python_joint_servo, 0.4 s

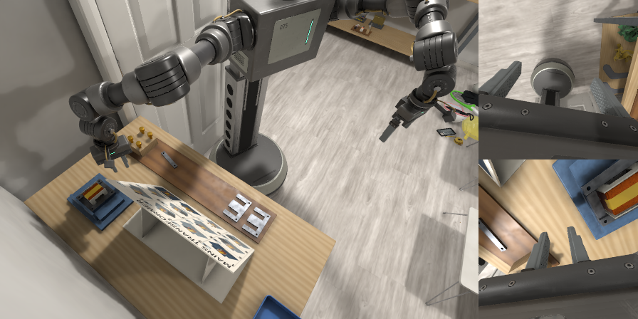R joints 113 48 101 95 60 13 -54, 162 -740 106, 0 -1 -100, -2 -100 1, 30. L joints 118 -2 -121 63 -75 39 152, 611 70 279, 0 0 -100, 0 -100 0, 110. Torso joints 744. Base. Camera 785 -710 901, -45 36 -82, 54 84 7
right.servo_j([1.981, 0.839, 1.760, 1.654, 1.050, 0.221, -0.939])
right.gripper.move(0.030)
left.servo_j([2.064, -0.039, -2.103, 1.096, -1.315, 0.685, 2.660])
left.gripper.move(0.110)
torso.move(0.744)
base.move(0.000, 0.000, 0.000)

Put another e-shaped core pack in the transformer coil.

right.servo_j([2.010, 0.617, 1.878, 1.954, 0.921, 0.134, -0.315])
right.gripper.move(0.036)
left.servo_j([2.064, -0.040, -2.104, 1.095, -1.315, 0.685, 2.660])
